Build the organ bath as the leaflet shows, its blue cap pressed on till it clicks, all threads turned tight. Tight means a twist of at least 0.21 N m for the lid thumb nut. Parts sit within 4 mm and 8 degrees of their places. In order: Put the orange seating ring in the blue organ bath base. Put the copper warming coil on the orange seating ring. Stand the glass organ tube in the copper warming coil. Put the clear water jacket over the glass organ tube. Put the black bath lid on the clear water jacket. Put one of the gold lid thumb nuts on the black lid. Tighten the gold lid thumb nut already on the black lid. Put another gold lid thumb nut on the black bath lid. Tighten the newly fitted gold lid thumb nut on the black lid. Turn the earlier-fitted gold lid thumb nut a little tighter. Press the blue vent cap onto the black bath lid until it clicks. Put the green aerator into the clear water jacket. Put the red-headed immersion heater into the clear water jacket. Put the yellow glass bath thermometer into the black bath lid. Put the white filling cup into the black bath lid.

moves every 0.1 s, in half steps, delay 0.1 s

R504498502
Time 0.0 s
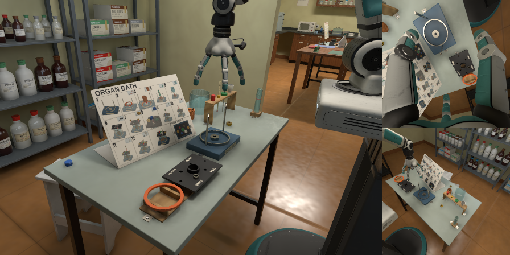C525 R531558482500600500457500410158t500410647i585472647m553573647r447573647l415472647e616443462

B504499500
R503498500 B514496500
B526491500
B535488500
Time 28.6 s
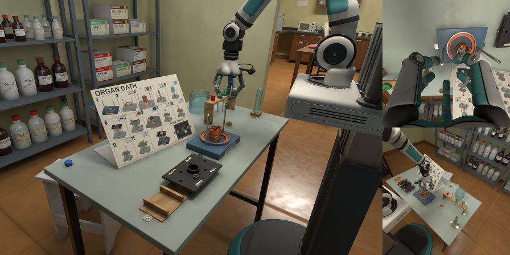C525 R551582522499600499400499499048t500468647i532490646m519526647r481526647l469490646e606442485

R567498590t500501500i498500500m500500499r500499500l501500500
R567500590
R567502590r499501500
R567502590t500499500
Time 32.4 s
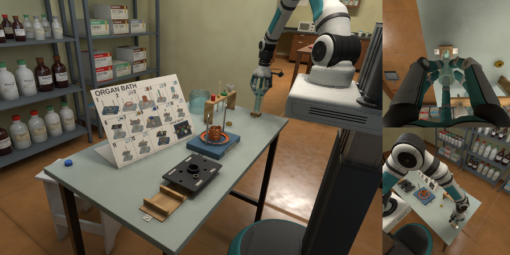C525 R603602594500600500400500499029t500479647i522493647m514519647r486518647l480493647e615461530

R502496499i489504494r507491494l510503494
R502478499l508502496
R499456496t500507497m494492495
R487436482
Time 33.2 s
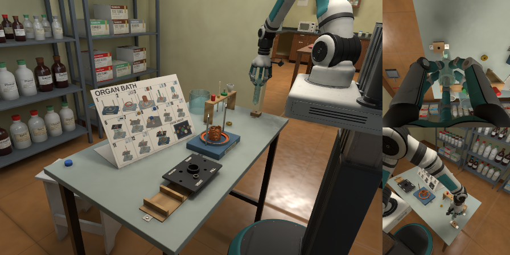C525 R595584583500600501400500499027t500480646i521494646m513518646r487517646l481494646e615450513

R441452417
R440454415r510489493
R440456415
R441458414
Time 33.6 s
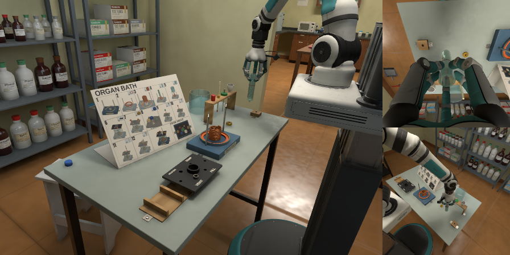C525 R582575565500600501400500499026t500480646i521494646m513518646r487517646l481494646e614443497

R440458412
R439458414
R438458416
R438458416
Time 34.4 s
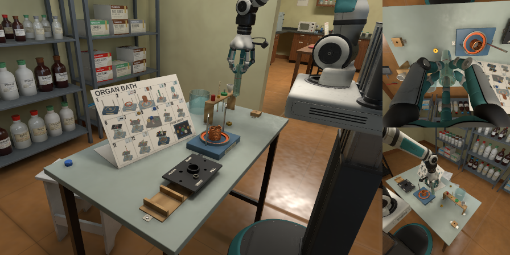C525 R556557529500600501400500499026t500480646i521494646m513518646r487517646l481494646e623439475

R437474415
R436492413
R437512415
R445544426
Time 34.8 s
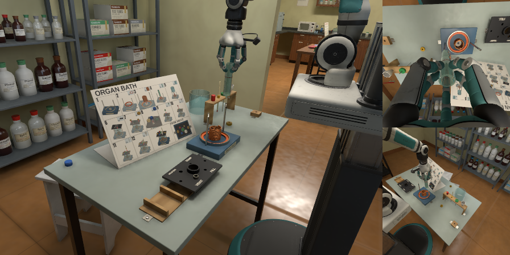C525 R541557508500600501400500498026t500480646i521494646m513518646r487517646l481494646e622439474

R455572441
R471592462
R483598480
R495582493
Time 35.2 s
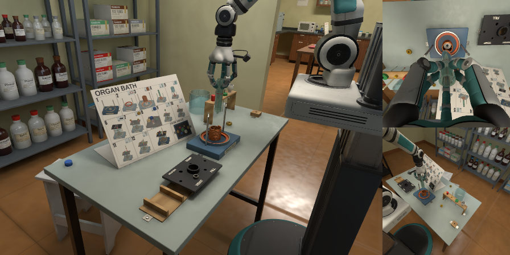C525 R535573501500600501400500498026t500480646i521494646m513518646r487517646l481494646e607441478

R502558499i485504492l511502494
R503530500
hold
hold
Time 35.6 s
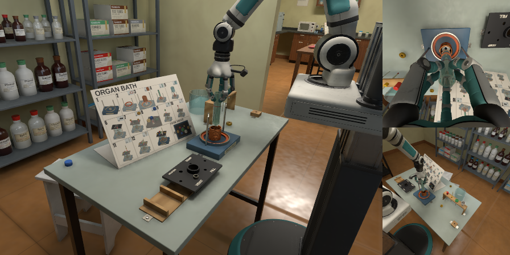C525 R535582500500600500400500498026t500480646i520493646m513518646r487517646l481494646e601443480

hold
hold
R502498503
R503498505
hold
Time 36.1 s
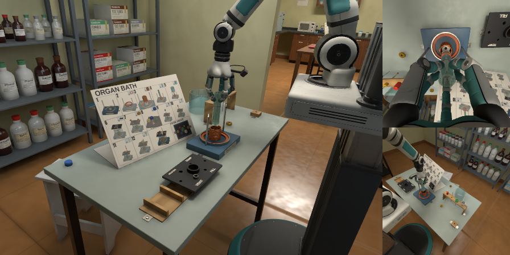C525 R535582501500600500400500498026t500480646i520493646m513518646r487517646l481494646e601443480

R504498502
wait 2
R506520501
R507542500t500511494l510503495
R506550498
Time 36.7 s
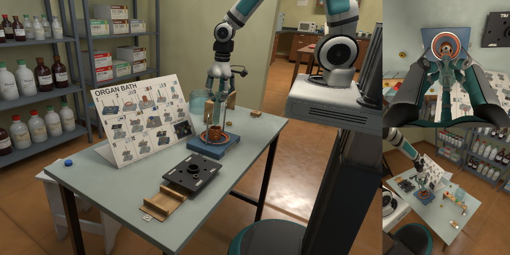C525 R536585501500600500400500498026t500480646i520493646m513518646r487517646l481494646e597444481

R503544500
R503526500500500500500
hold
hold
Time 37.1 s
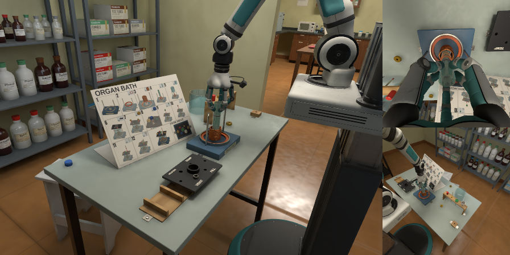C525 R536593500500600500400500498026t500480646i520494646m513518646r487518646l481494646e592446483

hold
R503500500
R503502500
R503504500
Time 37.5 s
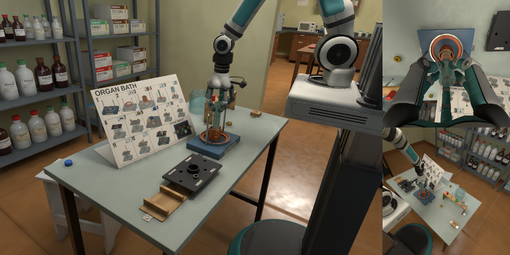C525 R536593500500600500400500498026t500480646i520494646m513518646r487518646l481494646e592447483

R503506500
R501506502
R501506502
R504508502
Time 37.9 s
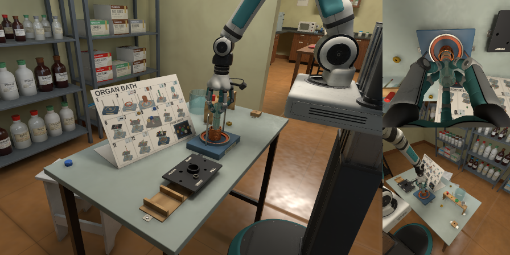C525 R536594500500600500400500498026t500480646i520494646m513518646r487518646l481494646e590447483

R504510502
R503508500
R503508500
R503506500
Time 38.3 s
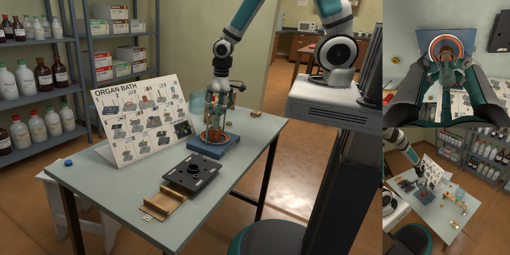C525 R536597500500600500400500498026t500480646i520494646m513518646r487518646l481494646e588448484

R503504500
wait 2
R503498500
Ri485505492m490488492r510489493l510502496
hold
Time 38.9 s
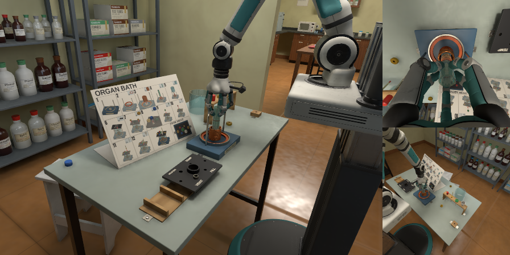C525 R536597500500600500400500498026t500480646i520494646m513518646r487518646l481494646e588449484

hold
Rt500507497i491503496m494492496r506493496l506501498
Rt500501499i498500499m499499499r501499499l501500499
Rt500499500i501500500m501500500r500501500l500500499
Ri501500500m501501500l499500500
Rt500499500i501500500r500501500l499500500
Rm500501500l499500500
Rt500496500i504498500m502503500r498503500l496499500
Rt500491500i507497500m505507500r495507500l493498500
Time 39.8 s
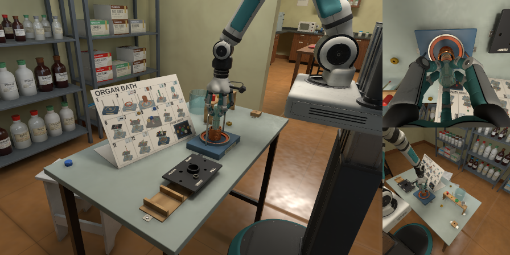C525 R536597500500600500400500498031t500478647i523493647m514520646r486519646l479493646e588448484

Rt500492500m504506500
Rt500495500i504499500m502503500r497504500l495498500
hold
hold
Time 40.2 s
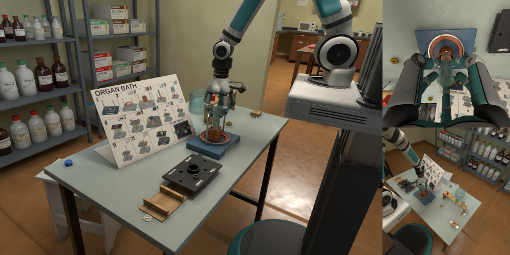C525 R536597500500600500400500498046t500470647i529491647m518525646r482525646l472491646e588449484

hold
hold
R504484502
R504468502
R503450500
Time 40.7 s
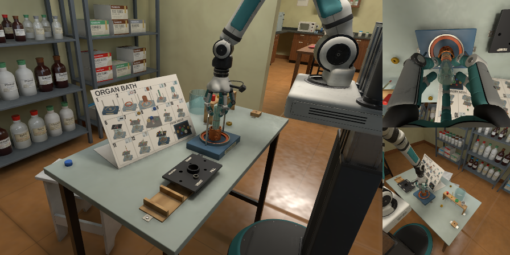C525 R536593501500600500400500498045t500470647i529491647m518525646r482525646l471491646e591447483

R503438500t500498500i502499500m501501500r499501500l498499500
R502424506500502500500t500494500i505498500m503504500r497504500l494498500
R498418514500506500500t500491500i508497500m505507500r495507500l491497500
R493418527500508500500t500489500i510496500m507509500r494509500l489497500
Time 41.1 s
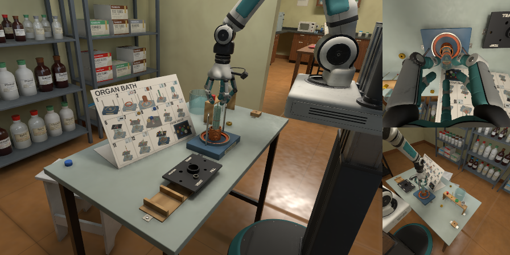C525 R536579502500600500400500500053t500465647i533490647m520528646r479528646l467489646e603443480

R487426541499510498500t500489500i512496500m507510500r493509500l489496500
R482442557499512498500t500489500i512496500m507510500r493510500l488496500
R477458571500512500500t500489500i512496500m507510500r493510500l488496500
R474476580500512500500t500488500i512496500m507510500r493510500l488496500
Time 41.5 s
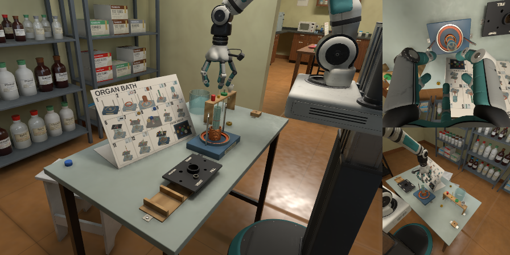C525 R532566513500600500400500508081t500451647i546485647m528539646r472539647l454485646e606442481

R473492583500512500500t500488500i512496500m507510500r493510500l488496500
R474502585500512500500t500488500i512496500m507510500r493510500l488496500
R476508583502512499500t500489500i512496500m507510500r493510500l489496500
R477508585503512500500t500489500i511496500m507510500r493510500l489496500
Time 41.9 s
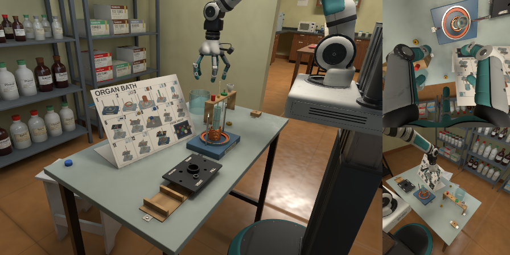C525 R525566531500600499402501517109t500437647i560480647m536550647r464550647l440480646e598445489

R480510586501512502500t500489500i511497500m507510500r493510500l489496500
R484508585501512502500t500488500i511497500m507510500r493510500l488497500
R487510585501512502500
R490510586503512500500m503504500l495499500
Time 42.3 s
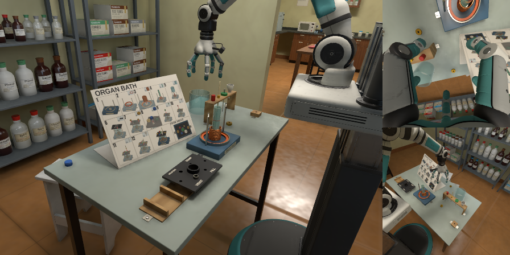C525 R521568549500600500403500526136t500423647i572477647m544562647r456562647l427477647e591451498

R493510586502512499500
R495508587500512500500
R498508587501512502500
R501508588501512502500
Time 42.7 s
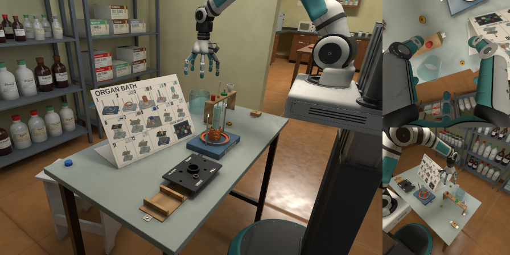C525 R520571568500600499406500535139t500422647i574476647m545563647r455563647l426476647e586458509

R505510587501510502500
R507518586503510500500
R506524581503512500500
R505536575500512500500
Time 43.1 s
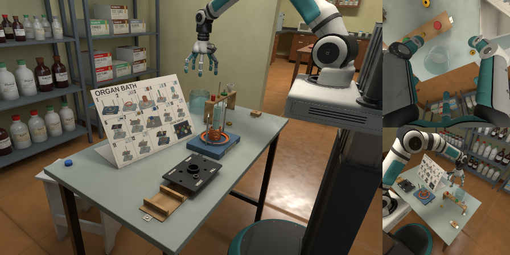C525 R520575586500600500409500542139t500422647i574476647m545563647r455563647l426476647e582466519

R505548570500512500500
R505562558503512500500
R504570544503512500500
R503574528501510502500
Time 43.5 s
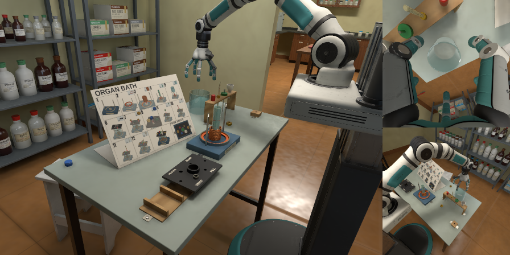C525 R521588599501600500413501550139t500422647i574476647m545563647r455563647l426476647e579478529

R502570516501506502500
R502554506
R502536499
R500518497
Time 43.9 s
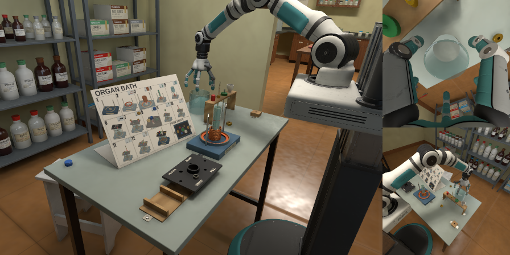C525 R521600601500600500415500552139t500422647i574476647m545563647r455563647l426476647e577486533

hold
R502498499
R502496499500502500500
hold
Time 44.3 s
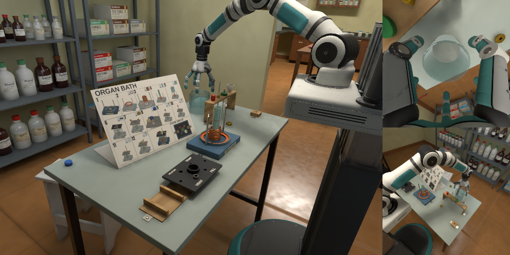C525 R521601601500600500415500553139t500422647i574476647m545563647r455563647l426476647e577486533

hold
hold
hold
R502498496
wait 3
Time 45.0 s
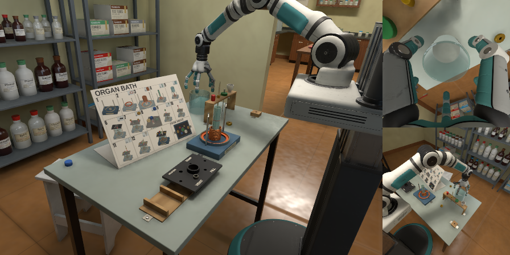C525 R521601601500600500415500553139t500422647i574476647m545563647r455563647l426476647e577486533

R500512497
R502530499
R502540499
R502542499t500503500i499500500m499499500r500499500l502500500
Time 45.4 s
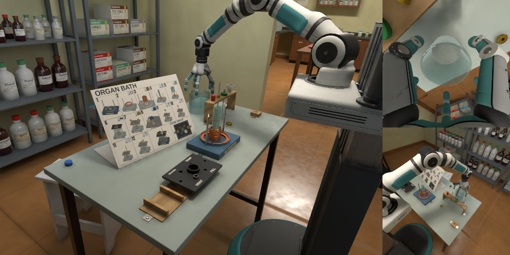C525 R521606601500600500415500553139t500422647i574476647m545563647r455563647l426476647e576489534

R502532499t500507500i496501500m497496500r502496500l505501500
R503522498t500510500i493502500m495493500r505493500l508502500
R502510499t500510500i490503500m494491500r506491500l510503500
Rt500508500i489503500m494491500r507491500l511504500
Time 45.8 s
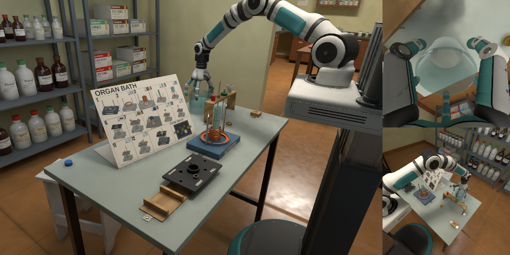C525 R521612601500600500415500553121t500432647i566479647m540556647r459556647l434478647e575492535

Ri489503500m493491500r507491500l511504500
Rt500494500i499500500m499499500r501499500l501501500
Rt500501500i491503500m494492500r506492500l510503500
Rt500509500i482506499m488484499r511484499l519506499
Rt500515500i475508498m484479498r515479498l525508498
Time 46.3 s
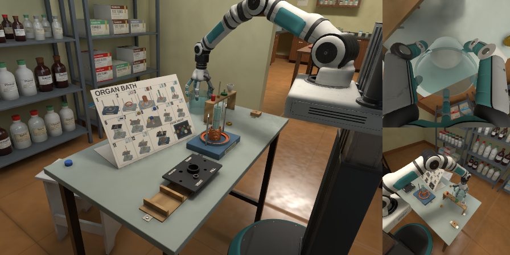C525 R521612601500600500415500553116t500432647i563479647m538553647r461553647l437479647e575492535

R502494499i476509498m485480498l525509498
R502476499r515481498
R502454499
R500426497r515482498
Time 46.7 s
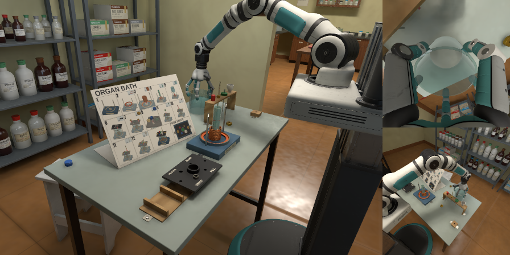C525 R521609601500600500415500553113t500433647i562479647m538551647r462551647l438479647e575490534

R501406492l524510498
R500394480500496500500
R500394468500492500500
R500400451500490500500
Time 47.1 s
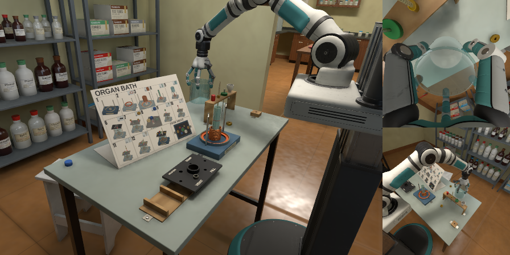C525 R521590598500600500414500552113t500433647i562479647m538551647r462551647l438479647e579477528

R499408437500488500500
R498418421499486498500
R496428412499486498500
R497440406499486498500
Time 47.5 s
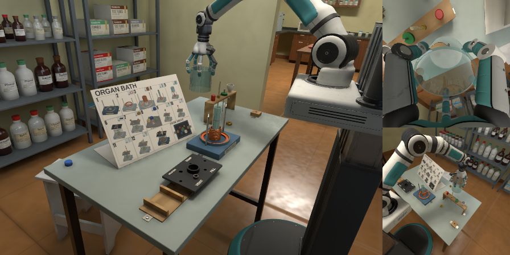C525 R520572584500600501410500543113t500433647i562479647m538551647r462551647l438479647e584463515

R498446404500486500500
R500450400498486501500
R504450399497486500500
R510450400499484498500
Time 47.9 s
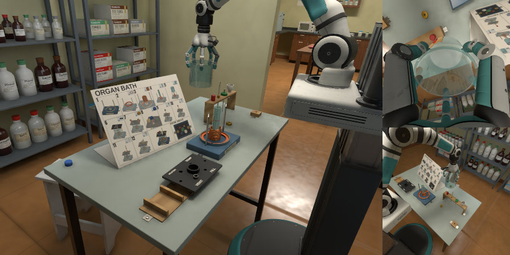C525 R520561563500600501406499534113t500433647i562479647m538551647r462551647l438479647e591452502

R512450400500484500500
R518450401498486501500
R521450402497486500500
R525450404499486498500
